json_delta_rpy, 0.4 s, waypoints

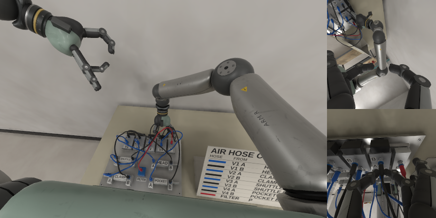R 430 49 948, -47 -3 -88, 5 -100 1, 6, tips 0 -12 144, 23 78 145, 0 11 146, -23 78 145. L 462 211 1392, 21 -76 -61, 82 -20 54, 30, tips 0 25 129, 23 -102 129, 0 -23 130, -23 -101 130. Base. Head 6 49. Camera 132 11 1553, 65 6 -76, 10 -99 0

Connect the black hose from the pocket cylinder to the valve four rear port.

{"right": {"position": {"x": -0.1, "y": 0.5, "z": -13.6}, "rotation": {"roll": 0.1, "pitch": 0.0, "yaw": 0.0}, "grip": 0.00, "thumb": {"thumb_x": 0.0, "thumb_y": 24.2, "thumb_z": -13.5}, "index": {"index_x": 0.0, "index_y": 0.8, "index_z": 0.1}, "middle": {"middle_x": 0.0, "middle_y": -37.1, "middle_z": -23.9}, "ring": {"ring_x": 0.0, "ring_y": -0.2, "ring_z": 0.1}}, "left": {"position": {"x": 0.2, "y": 0.1, "z": 0.1}, "thumb": {"thumb_x": 0.0, "thumb_y": -0.3, "thumb_z": -0.6}, "index": {"index_x": 0.0, "index_y": 0.7, "index_z": 0.2}, "middle": {"middle_x": 0.0, "middle_y": -0.6, "middle_z": -0.1}, "ring": {"ring_x": 0.0, "ring_y": -1.3, "ring_z": -1.2}}, "head": {"pan": 0.1, "tilt": -0.1}}
